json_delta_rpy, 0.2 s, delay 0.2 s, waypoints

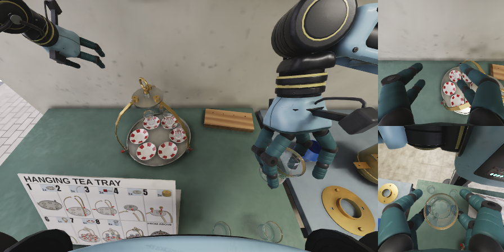R 221 -178 388, -56 -10 -82, -18 98 0, 68, tips 19 -42 131, 19 42 131, -19 27 133, -19 -27 133. L 580 329 408, 65 0 -76, 0 -100 0, 68, tips 18 42 131, 19 -42 131, -19 -40 131, -19 41 132. Base. Head 0 52. Camera 128 0 637, 61 0 -79, 0 -100 0

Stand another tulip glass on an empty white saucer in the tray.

{"right": {"position": {"x": -0.1, "y": -2.0, "z": -0.2}, "grip": 0.60, "thumb": {"thumb_x": 0.0, "thumb_y": -0.1, "thumb_z": 0.0}, "middle": {"middle_x": 0.0, "middle_y": -11.0, "middle_z": -2.2}, "ring": {"ring_x": 0.0, "ring_y": 11.5, "ring_z": -2.0}}, "left": {"position": {"x": -0.2, "y": -2.1, "z": 0.7}, "grip": 0.60, "thumb": {"thumb_x": 0.0, "thumb_y": 0.1, "thumb_z": 0.0}, "index": {"index_x": 0.0, "index_y": 0.1, "index_z": 0.3}, "middle": {"middle_x": 0.0, "middle_y": -0.8, "middle_z": 0.4}, "ring": {"ring_x": 0.0, "ring_y": -0.3, "ring_z": 0.0}}, "base": {"forward": 2.8, "left": 26.0, "turn_left": 0.0}, "head": {"pan": 0.1, "tilt": 0.5}}
